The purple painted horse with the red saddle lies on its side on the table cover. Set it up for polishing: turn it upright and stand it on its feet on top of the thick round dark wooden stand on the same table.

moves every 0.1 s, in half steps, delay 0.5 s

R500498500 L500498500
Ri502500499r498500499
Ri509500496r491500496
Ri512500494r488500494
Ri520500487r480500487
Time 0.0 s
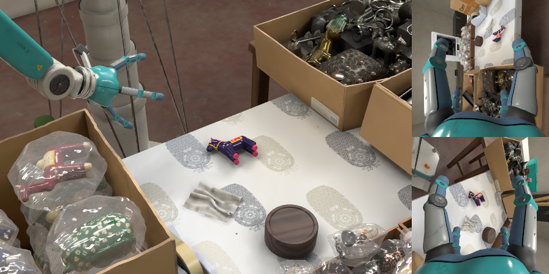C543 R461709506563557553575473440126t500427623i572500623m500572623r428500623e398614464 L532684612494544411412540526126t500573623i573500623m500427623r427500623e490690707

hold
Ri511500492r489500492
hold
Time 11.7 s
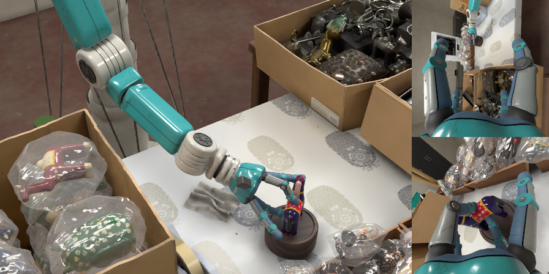C543 R539741454587534465468594513021t500485621i580500620m500520622r419500620e443701521 L532684612494544411412540526126t500573623i573500623m500427623r427500623e489690707

R500494500t500499500m500501500
R500494500t500498499m500502499
Rt500496499m500502499r501500500
R498494501t500490500i505500497m500507499r496500497
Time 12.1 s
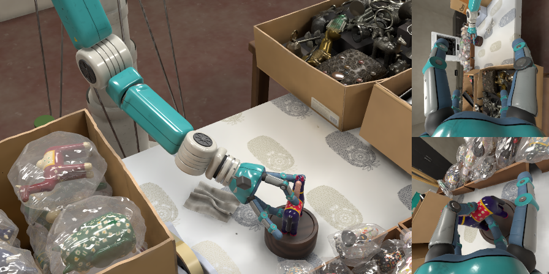C543 R539741454587534465468594513021t500485621i580500620m500520622r419500620e443701521 L532684612494544411412540526126t500573623i573500623m500427623r427500623e489690707

R492492503t500490501i509500494m500507500r490500493
R483492507t500492501i512500491m500505500r489500492
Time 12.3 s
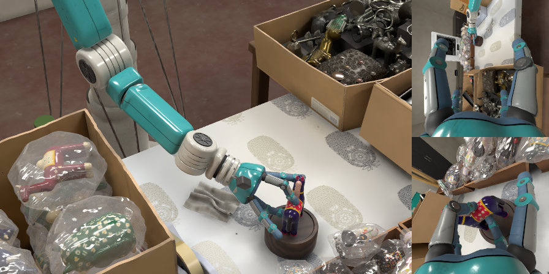C543 R539741454587534465468594513024t500484622i580500620m500521624r419500620e443701522 L532684612494544411412540526126t500573623i573500623m500427623r427500623e489690707

R473486510t500496501r490500492
R463478514i508500494r493500494
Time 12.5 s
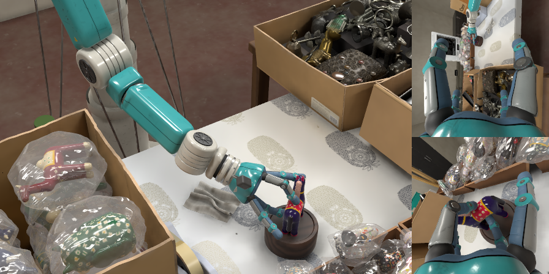C543 R539741454587534465468594513027t500483622i580500620m500523623r419500620e443701522 L532684612494544411412540526126t500573623i573500623m500427623r427500623e489690707

R450464519
R442446522i503500497
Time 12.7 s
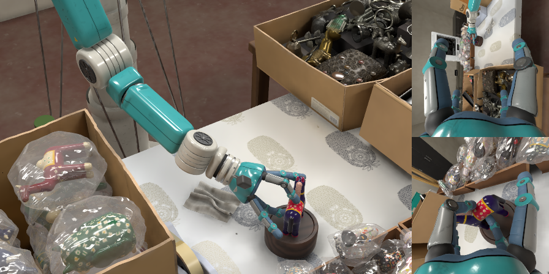C543 R539740454587534465468594513036t500477622i582500619m500526623r418500619e443702522 L532684612494544411412540526126t500573623i573500623m500427623r427500623e489690707

R448430520i501500499
R457424516
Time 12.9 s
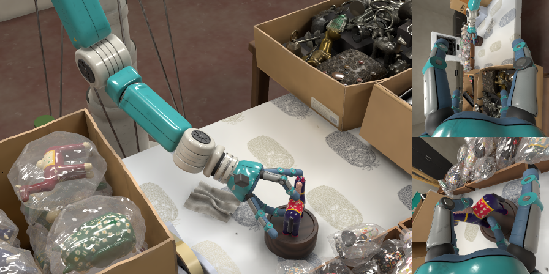C543 R537740455587534465468594513043t500472622i589500614m500529623r410500614e440703525 L532684612494544411412540526126t500573623i573500623m500427623r427500623e489690707

R471434511r499500500
R485452506
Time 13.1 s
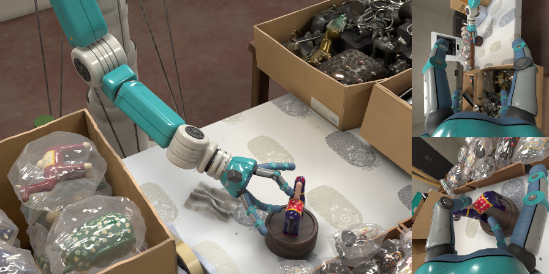C543 R532737457587534465468594513045t500471623i594500610m500530623r406500610e436705529 L532684612494544411412540526126t500573623i573500623m500427623r427500623e489690707

R492472503r499500500
hold
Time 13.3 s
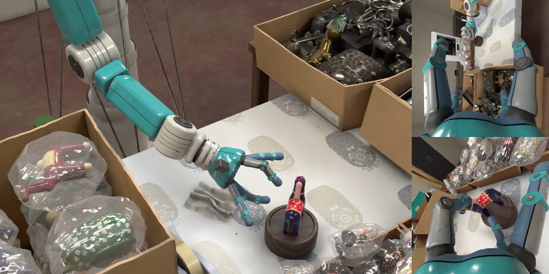C543 R526731460587535465468594513045t500471623i595500609m500530623r405500609e433706535 L532684612494544411412540526126t500573623i573500623m500427623r427500623e490690707

hold
Rr499500499
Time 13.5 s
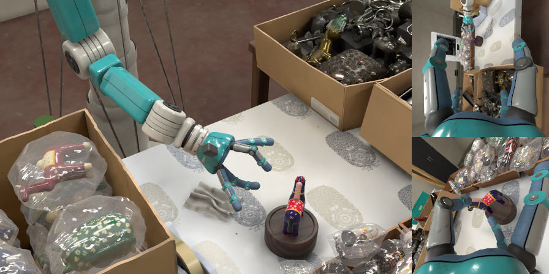C543 R522723461587535465468594513045t500471623i596500608m500530623r405500609e431706538 L532684612494544411412540526126t500573623i573500623m500427623r427500623e490690707

hold
hold
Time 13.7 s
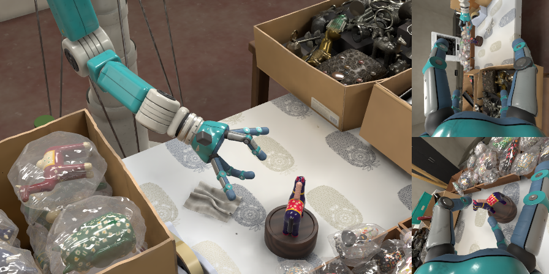C543 R521719462587534465468594513045t500471623i596500608m500530623r404500608e431706539 L532684612494544411412540526126t500573623i573500623m500427623r427500623e490690707

hold
R502496499
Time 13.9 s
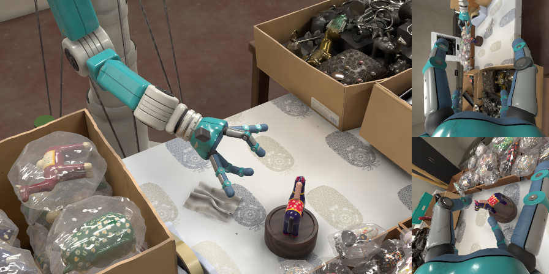C543 R520718462587534465468594513045t500471623i596500608m500530623r405500610e431706539 L532684612494544411412540526126t500573623i573500623m500427623r427500623e489690707

hold
hold
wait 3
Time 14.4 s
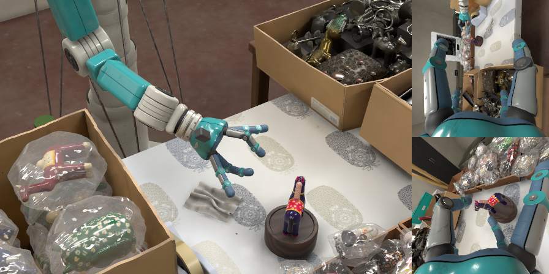C543 R520718462587534465468594513045t500471623i596500608m500530623r405500610e432706539 L532684612494544411412540526126t500573623i573500623m500427623r427500623e489690707

hold
hold
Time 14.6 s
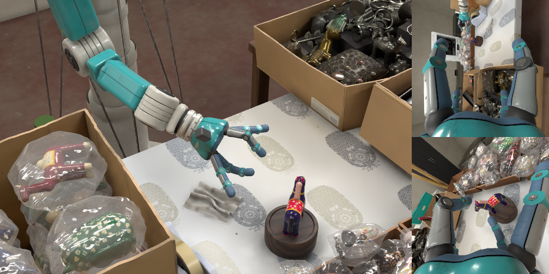C543 R521718462587534465468594513045t500471623i596500608m500530623r405500610e432706539 L532684612494544411412540526126t500573623i573500623m500427623r427500623e489690707

hold
hold
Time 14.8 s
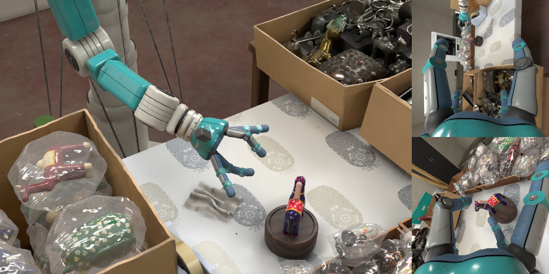C543 R521718462587534465468594513045t500471623i596500608m500530623r405500610e432706539 L532684612494544411412540526126t500573623i573500623m500427623r427500623e489690707

hold
hold
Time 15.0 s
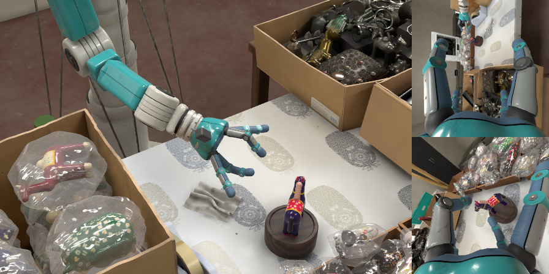C543 R521718462587534465468594513045t500471623i596500608m500530623r405500610e432706539 L532684612494544411412540526126t500573623i573500623m500427623r427500623e489690707

hold
hold
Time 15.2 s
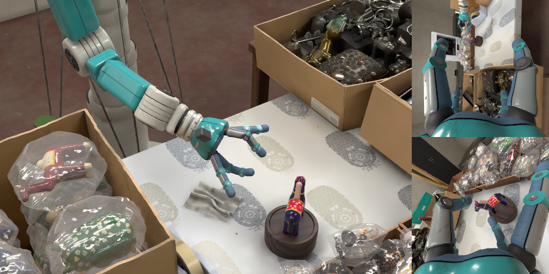C543 R521718462587534465468594513045t500471623i596500608m500530623r405500610e432706539 L532684612494544411412540526126t500573623i573500623m500427623r427500623e490690707

done
